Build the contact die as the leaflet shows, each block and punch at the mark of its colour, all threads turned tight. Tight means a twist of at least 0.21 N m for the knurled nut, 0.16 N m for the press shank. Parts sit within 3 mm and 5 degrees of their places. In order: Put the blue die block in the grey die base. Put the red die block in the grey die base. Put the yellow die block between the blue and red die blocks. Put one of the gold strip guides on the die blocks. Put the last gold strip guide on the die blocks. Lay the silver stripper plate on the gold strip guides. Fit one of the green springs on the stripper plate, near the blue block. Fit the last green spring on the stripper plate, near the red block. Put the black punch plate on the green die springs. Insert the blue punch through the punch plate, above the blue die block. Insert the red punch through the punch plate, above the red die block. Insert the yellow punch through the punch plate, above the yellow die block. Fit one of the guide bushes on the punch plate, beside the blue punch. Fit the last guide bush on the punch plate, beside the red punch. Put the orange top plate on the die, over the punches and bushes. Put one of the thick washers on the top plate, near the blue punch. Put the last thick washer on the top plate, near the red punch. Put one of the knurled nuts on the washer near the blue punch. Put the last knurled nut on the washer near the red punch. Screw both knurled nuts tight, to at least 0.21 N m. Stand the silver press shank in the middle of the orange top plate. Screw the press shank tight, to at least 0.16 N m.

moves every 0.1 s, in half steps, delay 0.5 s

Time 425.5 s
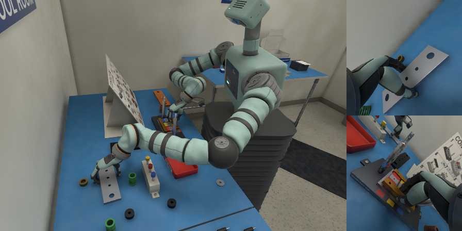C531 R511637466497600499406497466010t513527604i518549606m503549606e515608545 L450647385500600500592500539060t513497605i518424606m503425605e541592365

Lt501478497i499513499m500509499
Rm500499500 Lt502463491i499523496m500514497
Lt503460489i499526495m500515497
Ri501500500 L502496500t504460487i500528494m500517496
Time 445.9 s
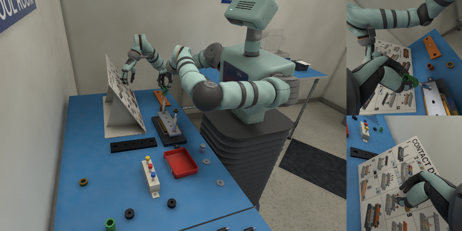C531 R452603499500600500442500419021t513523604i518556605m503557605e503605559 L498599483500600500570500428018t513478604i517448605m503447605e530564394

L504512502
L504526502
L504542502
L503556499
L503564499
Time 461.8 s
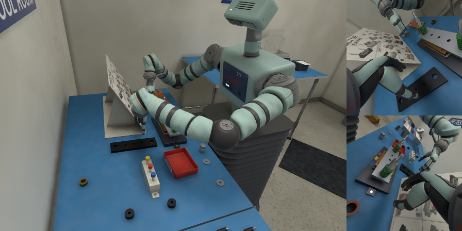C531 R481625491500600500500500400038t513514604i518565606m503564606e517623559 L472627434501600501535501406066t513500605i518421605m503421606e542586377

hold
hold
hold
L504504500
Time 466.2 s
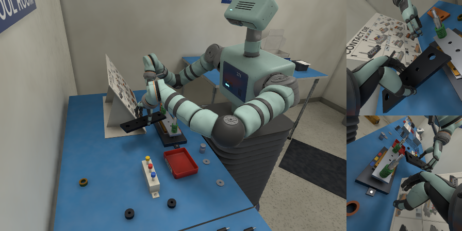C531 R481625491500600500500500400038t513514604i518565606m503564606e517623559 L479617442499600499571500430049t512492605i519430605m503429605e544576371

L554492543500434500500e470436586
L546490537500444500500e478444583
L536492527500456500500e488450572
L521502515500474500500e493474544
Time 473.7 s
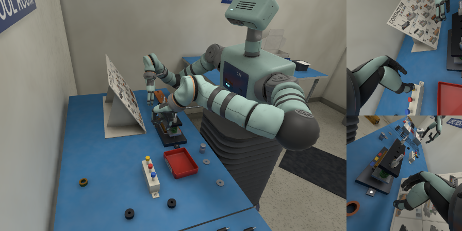C531 R481625491500600500500500400038t513514604i518565606m503564606e517623559 L496604403500600501592500462017t513482605i513440605m505463562e574560350

L501538489
L502514501
L501502503
hold
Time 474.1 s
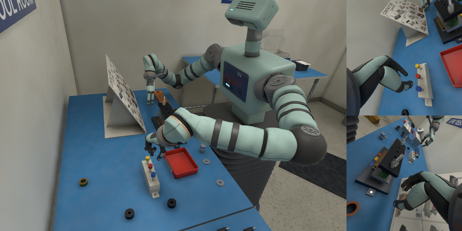C531 R481625491500600500500500400038t513514604i518565606m503564606e517623559 L492617379500600501578500438009t513477604i513445605m505463562e580568347

L502498501
hold
hold
hold
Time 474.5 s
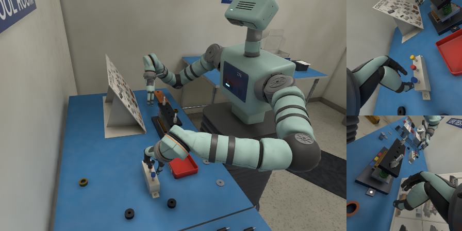C531 R481625491500600500500500400038t513514604i518565606m503564606e517623559 L492624377500600500576500435014t512480605i513442605m505463562e580574348

L503496504
L502496505
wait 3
L501506503
L501516503
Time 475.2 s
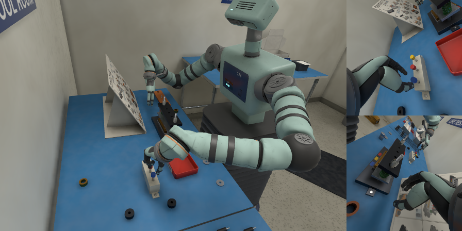C531 R481625491500600500500500400038t513514604i518565606m503564606e517623559 L492625377500600500576500435014t512480605i513442605m505463562e580574348

L501524503
L501528503
L502522501
L502510501
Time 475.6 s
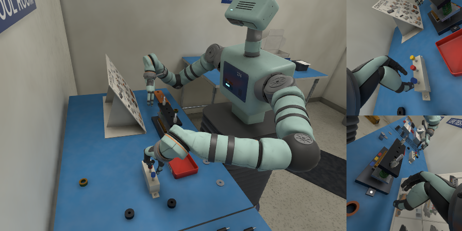C531 R481625491500600500500500400038t513514604i518565606m503564606e517623559 L492625377500600500576500435014t512480605i513442605m505463562e580574348

hold
hold
Lt500496500i499503500
Lt500493500i500505500
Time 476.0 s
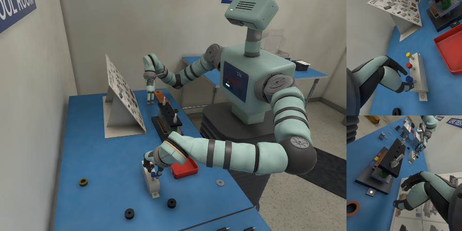C531 R481625491500600500500500400038t513514604i518565606m503564606e517623559 L492631377500600500576500435014t512480605i513442605m505463562e579577348

Li500506500
Lt500494500i500506500
Lt500495500i500506500
Lt500498499i500503499
Lt501494498i501506498
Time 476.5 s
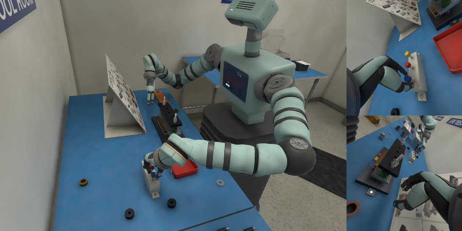C531 R481625491500600500500500400038t513514604i518565606m503564606e517623559 L492632377500600500576500435012t512478605i513443606m505463562e579578348

Lt501490496i502510496m501500497
Lt501488496i502511496
Li502511496
Lm500500497
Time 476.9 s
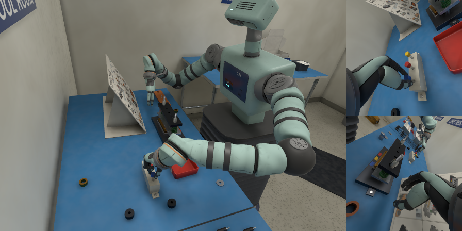C531 R481625491500600500500500400038t513514604i518565606m503564606e517623559 L492632377500600500576500435005t512473605i513448606m505464562e579578348

hold
Lm500500497
L502494501
L502484501m500500497
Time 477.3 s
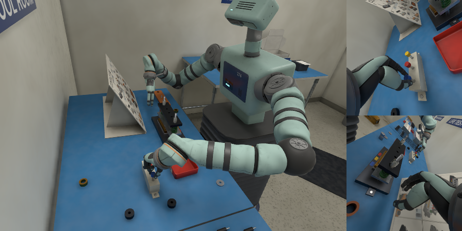C531 R481625491500600500500500400038t513514604i518565606m503564606e517623559 L492632377500600500576500435003t513472604i513449605m506463559e579578348

L504468502
L504440506
L503414515500502500500m500499498
L505398539500506500500
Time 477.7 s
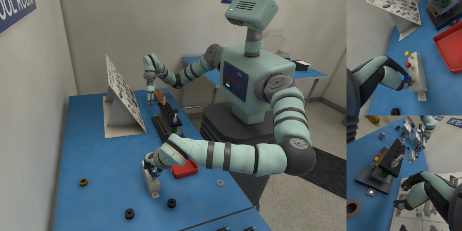C531 R481625491500600500500500400038t513514604i518565606m503564606e517623559 L492632377500600500576500435003t513472604i514449605m506463556e579578348

L508392567500510500500
L511396598500512500500
L512408621500516500500e457456518
L514434631501518498500
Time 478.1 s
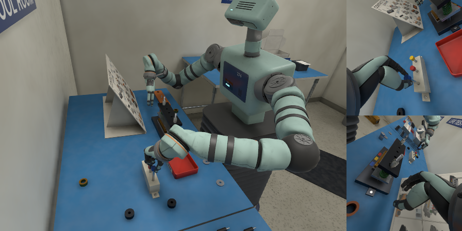C531 R481625491500600500500500400038t513514604i518565606m503564606e517623559 L492622378500600500576500435003t513472604i514449605m506463554e580575348

L516460632503518499500
L516480632502518501500
L516492632502518501500
L513496633502518501500
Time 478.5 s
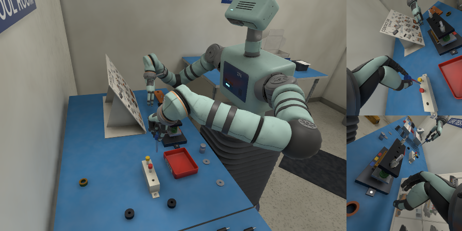C531 R481625491500600500500500400038t513514604i518565606m503564606e517623559 L493600395500600499571500429004t513472604i514449605m506462553e577565349

L514498631500518500500
L516498632500516500500
L517496630502516501500
L514496617503516499500
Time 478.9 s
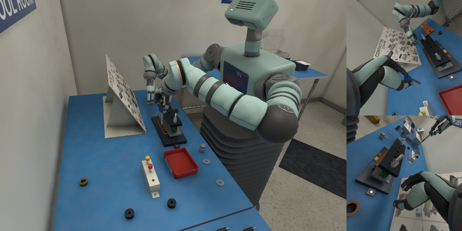C531 R481625491500600500500500400038t513514604i518565606m503564606e517623559 L496593424500600499560500420004t513472604i514449605m506462553e564559355

L513498599503514499500
L509504565502508501500t502488497
L505508534502504501500
L503508513502502501500
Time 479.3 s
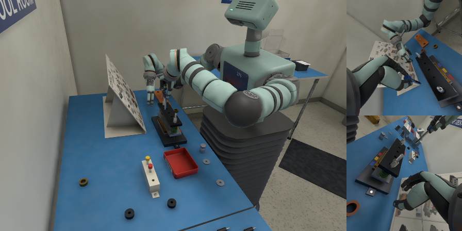C531 R481625491500600500500500400038t513514604i518565606m503564606e517623559 L499593452500600499549499413004t513472604i514449605m506462553e548558367

L504508502
hold
hold
hold
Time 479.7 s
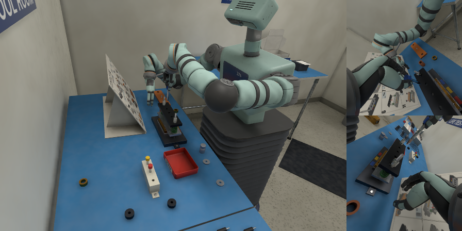C531 R481625492500600500500500400038t513514604i518565606m503564606e517623559 L501594471500600499542499409004t513472604i514449605m506462553e537557382

hold
hold
L502498496
hold
